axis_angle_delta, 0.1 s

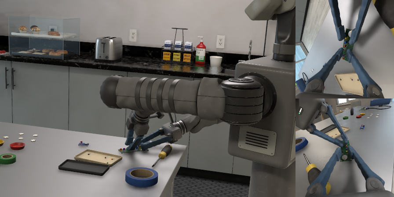R 596 -124 25, 47 82 -32, 87 -50 0, 24. L 620 -73 30, 46 -27 -84, -72 43 -54, 10. Camera -397 1285 615, 56 -80 -22, -81 -58 5

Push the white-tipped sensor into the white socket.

right position: 0.0 -0.1 -0.8; rotation: -0.81 0.56 -0.17 0.6
left position: -0.1 0.0 -0.5; rotation: 0.49 0.87 0.02 2.4
